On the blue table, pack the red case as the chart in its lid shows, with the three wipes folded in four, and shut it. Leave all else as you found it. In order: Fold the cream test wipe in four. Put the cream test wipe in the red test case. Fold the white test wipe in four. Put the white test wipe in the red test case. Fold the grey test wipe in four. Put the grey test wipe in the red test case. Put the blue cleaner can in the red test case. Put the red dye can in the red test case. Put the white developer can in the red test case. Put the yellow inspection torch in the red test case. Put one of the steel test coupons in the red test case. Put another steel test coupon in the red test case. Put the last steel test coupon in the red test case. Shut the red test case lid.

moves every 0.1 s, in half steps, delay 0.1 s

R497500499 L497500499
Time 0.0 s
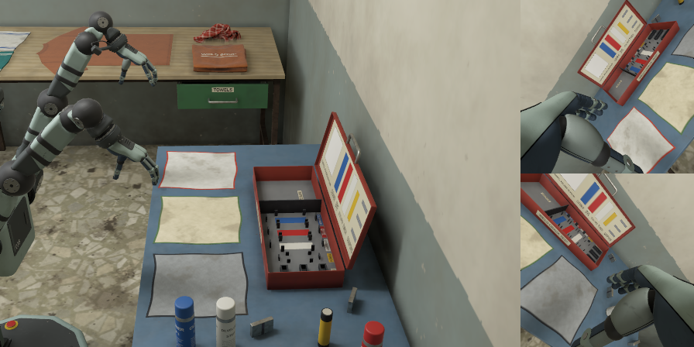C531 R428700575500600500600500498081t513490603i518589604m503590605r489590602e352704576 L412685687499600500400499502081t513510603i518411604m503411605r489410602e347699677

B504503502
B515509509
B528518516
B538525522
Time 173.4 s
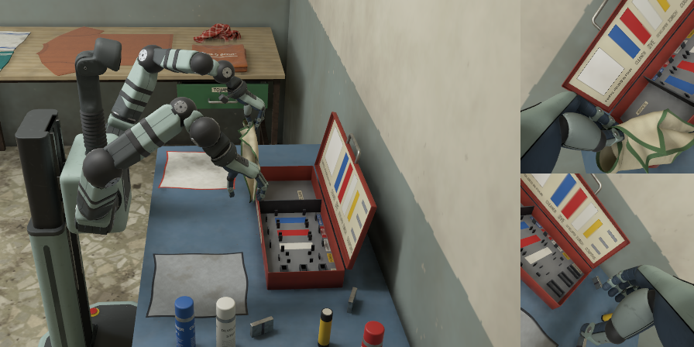C531 R497705567500600500600500508053t512507604i518572606m503573605r489573602e414681553 L501719686500600500400500497000t514468605i517455606m502461606r490462602e418677719

L505502502
L512506501
L514510502500502500500
L514510502
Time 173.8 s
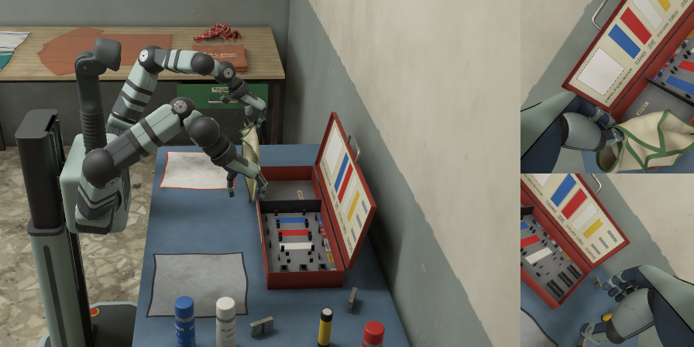C531 R496704567500600500600500508053t512507604i518572606m503573605r489573602e414681553 L503720686500600500400500497000t514468605i517455606m502461606r490462602e419678719

L514508502
L514510502
L517512503500502500500
L519512502
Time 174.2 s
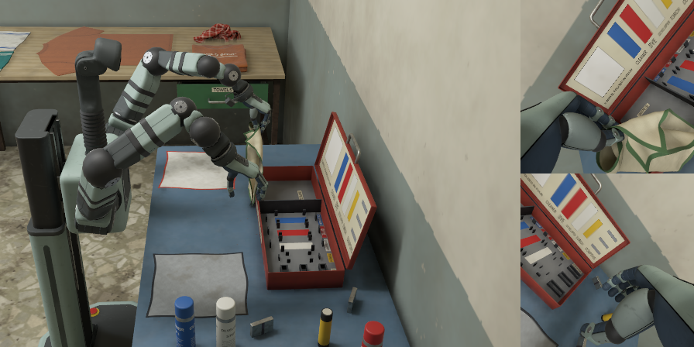C531 R497704567500600500600500508053t512507604i518572606m503573605r489573602e414681553 L507723687500600500400500498000t514468605i517455606m502461606r490462602e421679718

L517514503499502498500
L517514503
L517514503500502500500
L519516502
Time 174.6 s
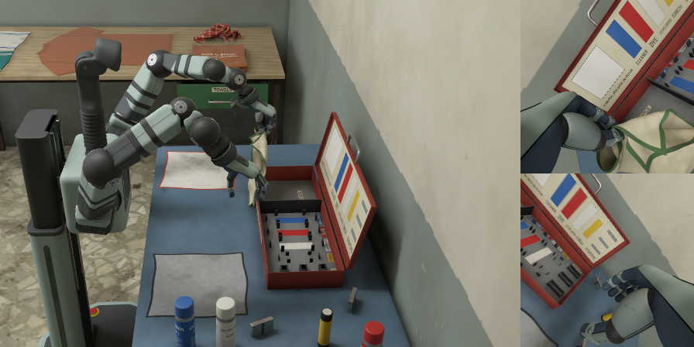C531 R497705567500600500600500508053t512507604i518572606m503573605r489573602e414681553 L511726687500600499400500500000t514468605i517455606m502461606r490462602e425681718

L519518502
L519518502501500497500
L517520503500500496500
L517522503
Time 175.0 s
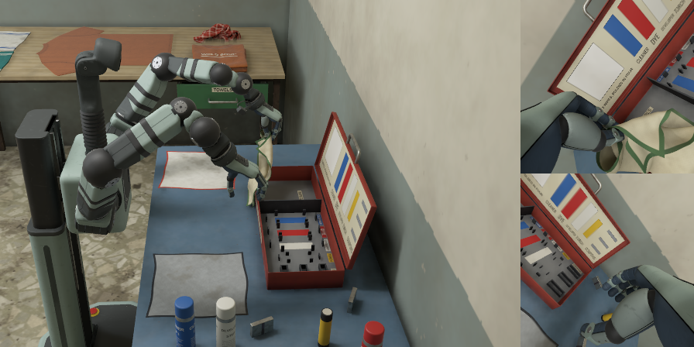C531 R497705567500600500600500508053t512507604i518572606m503573605r489573602e414681553 L516730687500600500400500500000t514468605i517455606m502461606r490462602e428683716

L517524503
L517524503501500497500
L517524503500500496500
L516524501
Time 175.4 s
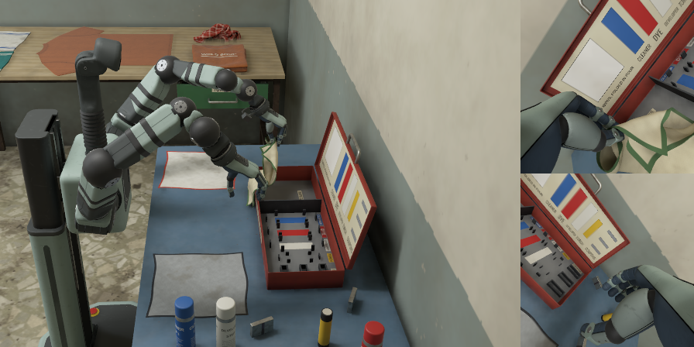C531 R497704567500600500600500508053t512507604i518572606m503573605r489573602e414681553 L520735688502600500400502500000t514468605i517455606m502461606r490462602e431685717

L517524503498500496500
L517524503
L517522503501500497500
L519522502500500496500
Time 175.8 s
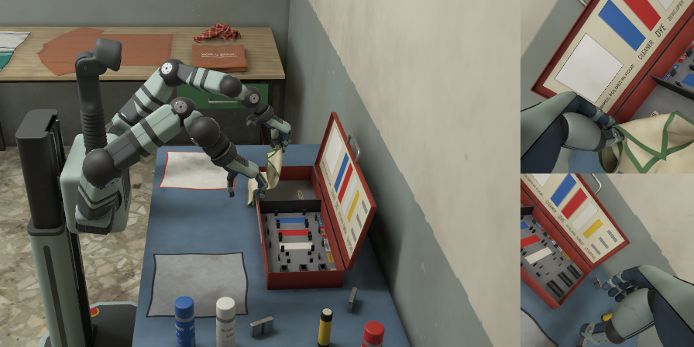C531 R497704567500600500600500508053t512507604i518572606m503573605r489573602e414681553 L524741688504600499400504500000t514468605i517455606m502461606r490462602e435688717

L519522502500500496500
L520524504500500496500
L520524504500500496500
L520522504500498496500
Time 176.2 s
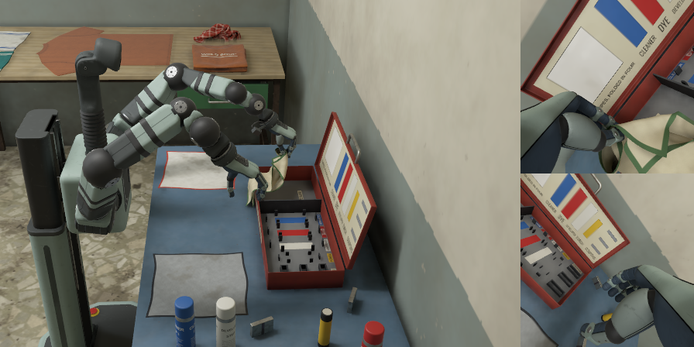C531 R497704567500600500600500508053t512507604i518572606m503573605r489573602e414681553 L529746688507600500400507500000t515468605i517455606m502461606r490462602e438691717

L521520502
L519518502500500496500
L519516502500500496500
L520514504500498496500
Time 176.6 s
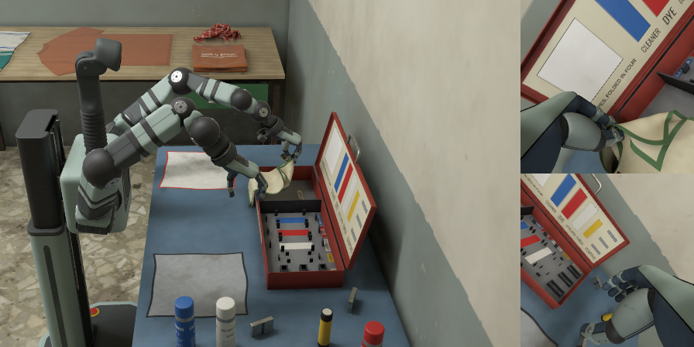C531 R497705567500600500600500508053t512507604i518572606m503573605r489573602e414681553 L534751689510600500400510500000t515468605i517455606m502461606r490462602e441695716

L520510504500498496500
L519506502498500496500
L519504502498500496500
L520502504500498496500
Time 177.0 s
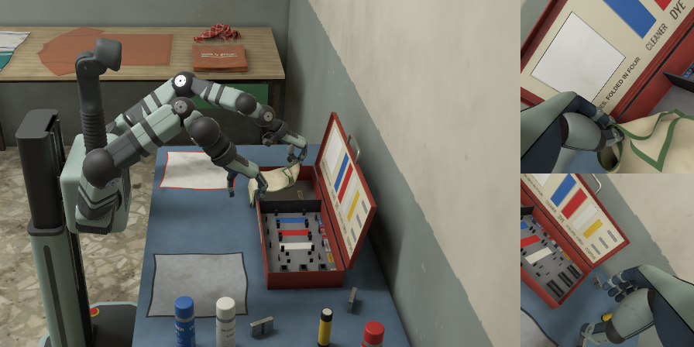C531 R497704567500600500600500508053t512507604i518572606m503573605r489573602e414681553 L539754689512599500401512499000t515468605i517455606m502461606r490462602e444698714

L521502503500498496500
L519502502500500496500
L517502503500500496500
L517500503
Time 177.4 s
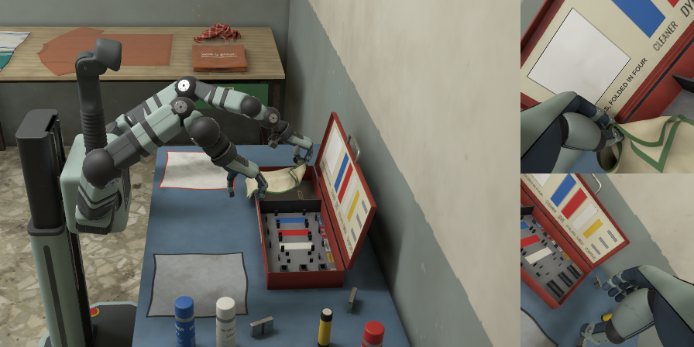C531 R497705567500600500600500508053t512507604i518572606m503573605r489573602e414681553 L544755690515599500401515498000t515467605i517455606m502461606r490462602e446700712

L516500501501498497500
L514500502
L507498501499500498500
hold
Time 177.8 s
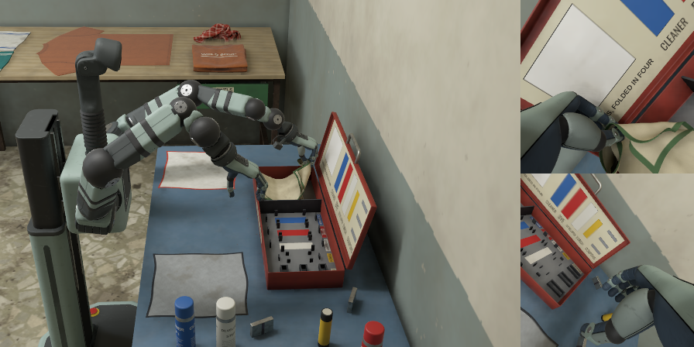C531 R497704567500600500600500508053t512507604i518572606m503573605r489573602e414681553 L549755690517599501401517497000t515467605i517455606m502461606r490462602e449703709

hold
hold
hold
hold
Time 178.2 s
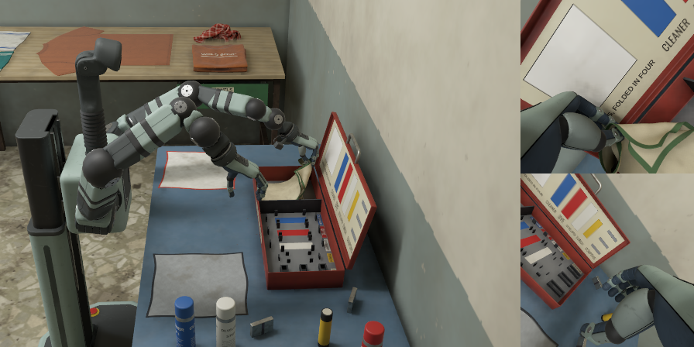C531 R496704567500600500600500508053t512507604i518572606m503573605r489573602e414681553 L549755690517599500402517498000t515467605i517455606m502461606r490462602e449703709

hold
hold
hold
hold
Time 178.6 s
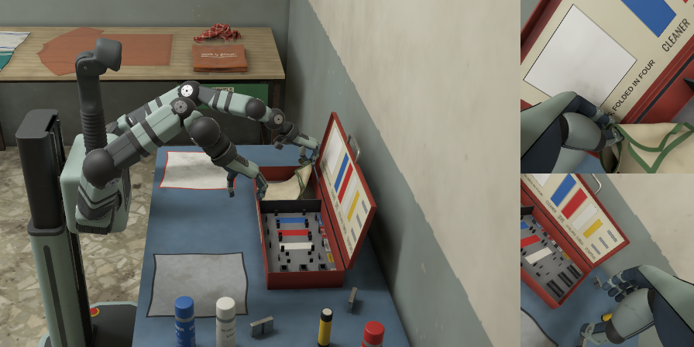C531 R497704567500600500600500508053t512507604i518572606m503573605r489573602e414681553 L549755690517599500402517498000t515467605i517455606m502461606r490462602e449703709

L499492503500498500500
L499484503
L499478503499496503500
L499474503499496503500
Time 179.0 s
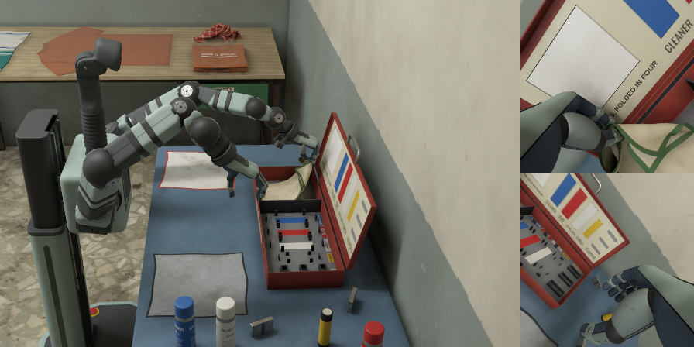C531 R497704567500600500600500508053t512507604i518572606m503573605r489573602e414681553 L549753690517599501402517497000t515467605i517455606m502461606r490462602e449703708

L499474503501496502500
L499474503501496502500
L499476503499496503500
L498482501
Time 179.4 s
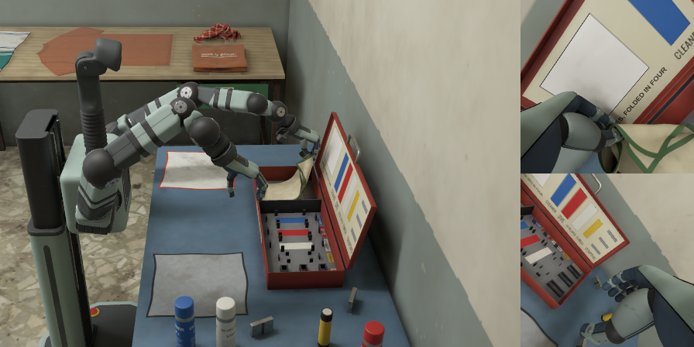C531 R497704567500600500600500508053t512507604i518572606m503573605r489573602e414681553 L550748690515599501401515493000t515467605i517455606m502461606r490462602e449702704

L498490501500498500500
hold
hold
hold
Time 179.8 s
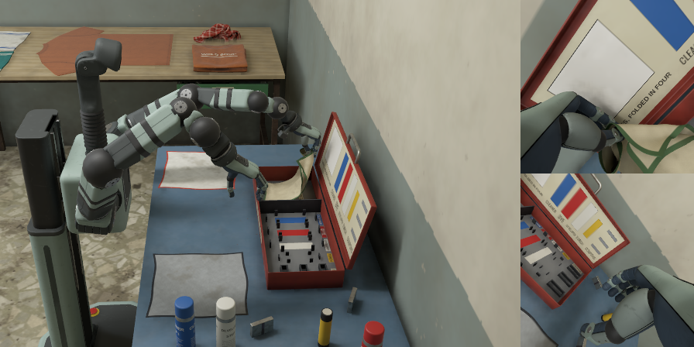C531 R497704567500600500600500508053t512507604i518572606m503573605r489573602e414681553 L550746690514599501401514492000t515467605i517455606m502461606r490462602e449702702

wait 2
L495508503
L495516503499500503500
L492518502
L491520500499500503500
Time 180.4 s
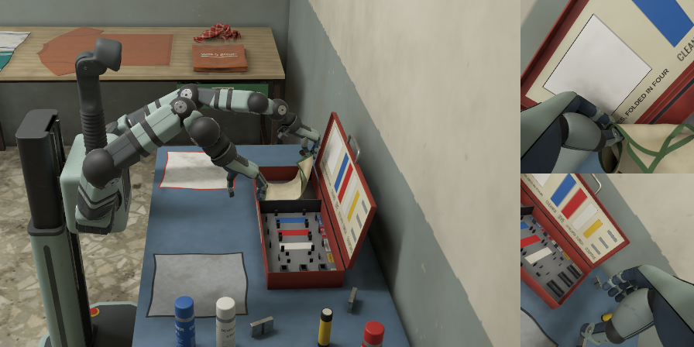C531 R496704567500600500600500508053t512507604i518572606m503573605r489573602e414681553 L549748690513599501401513492000t515467605i517455606m502461606r490462602e449703702

L489522501500500504500
L489524501
L487524501500500504500
L485522500500502504500
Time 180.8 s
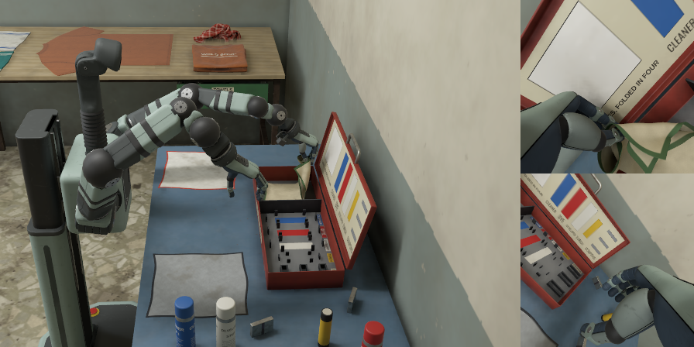C531 R497705567500600500600500508053t512507604i518572606m503573605r489573602e414681553 L548753690510599501401510492000t515467605i517455606m502461606r490462602e450703704

L482522499500502509500
L480520500500500513500
L478520501499500516500
L475520498499500516500
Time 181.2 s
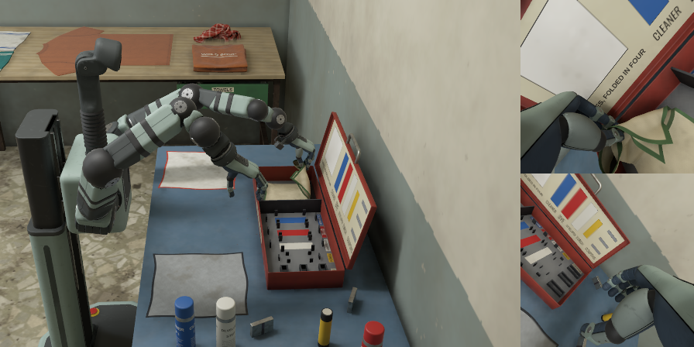C531 R496704567500600500600500508053t512507604i518572606m503573605r489573602e414681553 L544758690502600501400502492000t515467605i517455606m502461606r490462602e450704705

L473520499499500516500
L471518500499500516500e508514494
L470518501499500516500
L471518500497500517500
